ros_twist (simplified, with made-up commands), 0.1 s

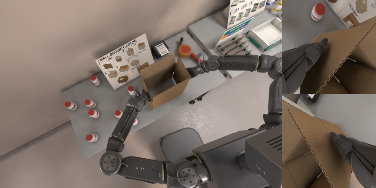R 543 -33 247, -3 97 -24, 36 -21 -91, 26, tips 47 87 63, 22 121 80, 4 131 84, -15 122 82, -33 103 72. L 513 174 245, 22 -94 -24, -29 -30 91, 25, tips 46 -87 63, 23 -120 83, 3 -130 84, -15 -123 80, -33 -103 71. Base. Camera 243 291 1061, 32 -4 -95, -34 -94 -8

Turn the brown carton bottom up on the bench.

right_twist: {linear: {x: -0.004, y: 0.005, z: -0.042}, angular: {x: 0.00, y: 0.00, z: 0.00}}
right_gripper: {position: 0.025}
right_thumb: {thumb_x: 0.000, thumb_y: 0.000, thumb_z: 0.000}
right_index: {index_x: 0.000, index_y: 0.000, index_z: 0.000}
right_middle: {middle_x: 0.000, middle_y: 0.000, middle_z: 0.000}
right_ring: {ring_x: 0.000, ring_y: 0.000, ring_z: 0.000}
right_little: {little_x: 0.000, little_y: 0.000, little_z: 0.000}
left_twist: {linear: {x: 0.000, y: 0.008, z: -0.043}, angular: {x: 0.00, y: 0.00, z: 0.00}}
left_gripper: {position: 0.024}
left_thumb: {thumb_x: 0.000, thumb_y: 0.000, thumb_z: 0.000}
left_index: {index_x: 0.000, index_y: 0.000, index_z: 0.000}
left_middle: {middle_x: 0.000, middle_y: 0.000, middle_z: 0.000}
left_ring: {ring_x: 0.003, ring_y: 0.018, ring_z: 0.021}
left_little: {little_x: 0.000, little_y: 0.000, little_z: 0.000}
cmd_vel: {linear: {x: 0.000, y: 0.000}, angular: {z: 0.00}}
